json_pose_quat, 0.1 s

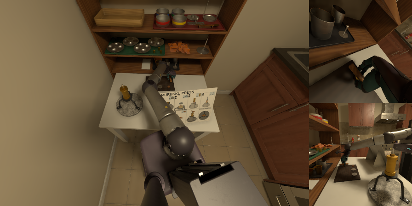R 712 -272 35, -1 0 -100, 12 -99 0, 20, tips 15 28 124, 24 64 125, 6 61 125, -10 40 66, -22 39 60. Base. Camera 9 132 835, 49 -16 -86, -31 -95 0
{"arm": {"position": [0.712, -0.272, 0.035], "rotation": [0.001, 0.998, 0.062, -0.003], "gripper": 0.020, "thumb": [0.015, 0.028, 0.124], "index": [0.024, 0.064, 0.125], "middle": [0.006, 0.061, 0.125], "ring": [-0.010, 0.040, 0.066], "little": [-0.022, 0.039, 0.060]}, "base": [0.000, 0.000, 0.000]}

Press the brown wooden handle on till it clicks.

{"arm": {"gripper": 0.017, "thumb": [0.015, 0.026, 0.124], "index": [0.024, 0.059, 0.125], "middle": [0.006, 0.060, 0.125], "little": [-0.021, 0.039, 0.060]}}
